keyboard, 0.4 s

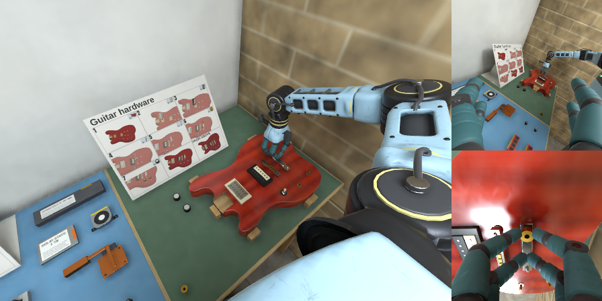R 181 585 496, 7 99 -9, 80 0 60, 12, tips 19 -13 131, 19 14 131, -19 7 129, -19 -6 129. L -470 304 -63, 51 14 85, 82 -37 -44, 112, tips 19 66 131, 19 -66 131, -19 -66 131, -19 66 131. Base. Head -38 49. Camera 663, 0 76 66, 100 0 0

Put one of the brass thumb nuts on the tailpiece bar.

R> a14 w1 e50 x12 thumb -1 -2 1 index 0 3 1 middle 0 4 1 ring 0 -4 1
